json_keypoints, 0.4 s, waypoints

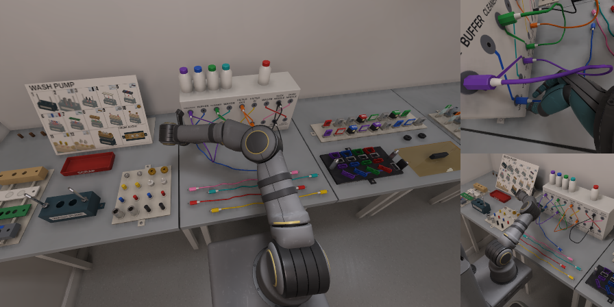R 614 198 85, 80 17 -58, -18 -85 -49, 6, tips 12 26 105, 13 53 105, 5 36 60. Base. Head -10 51. Camera 15 146 675, 62 -11 -78, -17 -98 0
{"arm": {"points": [518.8, 177.7, 155.2, 616.6, 209.3, 91.9, 612.0, 186.8, 79.0], "thumb": [12.5, 25.8, 104.5], "index": [12.9, 53.1, 105.1], "middle": [5.4, 36.4, 59.8]}, "base": [0.0, 0.0, 0.000], "head": [-0.174, 0.889]}

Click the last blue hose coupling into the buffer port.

{"arm": {"points": [483.3, 161.5, 174.8, 579.9, 214.7, 125.3, 580.7, 189.0, 108.6], "thumb": [12.3, 23.3, 104.6], "index": [12.6, 56.7, 104.7], "middle": [5.3, 36.7, 62.1]}, "base": [0.1, 0.0, 0.000]}
